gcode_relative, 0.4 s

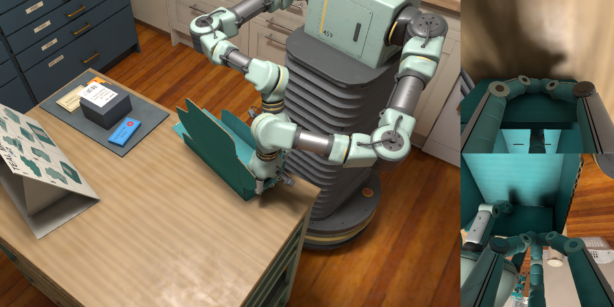R 477 91 87, 18 32 -93, -84 55 3, 0, tips 0 -8 146, 4 3 144, -9 4 146. L 542 100 28, 0 -4 -100, 90 44 -2, 7, tips 0 11 142, 6 2 139, -16 -9 144. Base. Camera 1103 551 1031, -44 -46 -77, -71 70 -1

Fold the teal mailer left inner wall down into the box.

T1 G91 G1 X-0.5 Y-0.2 Z1.2 A0.0 B0.0 C0.0 S0.1
T1 M100 (middle) 1.0 0.7 -1.0
T2 G91 G1 X0.5 Y-0.4 Z0.7 A-1.4 B0.1 C-0.1 S13.9
